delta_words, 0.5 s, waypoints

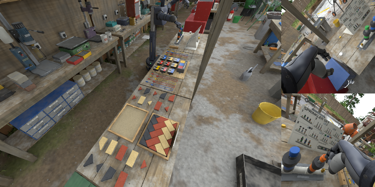R 650 734 2256, 24 96 -12, 69 -26 -68, 0, tips 21 44 80, 17 49 125, 6 43 75, -10 40 67, -22 38 60. L 864 533 2811, 0 100 1, -68 0 73, 34, tips 15 -22 124, 24 -71 125, 6 -71 125, -10 -40 66, -21 -39 59. Base. Camera 959, -4 72 69, 100 5 0

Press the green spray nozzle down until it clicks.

R right 2 up 19 away 2 tipaway 0t500500500i500499500m500500500r500500500l500500501 L left 1 away 1 open 1t500500500i500500500r500500500l500500499 B500500500
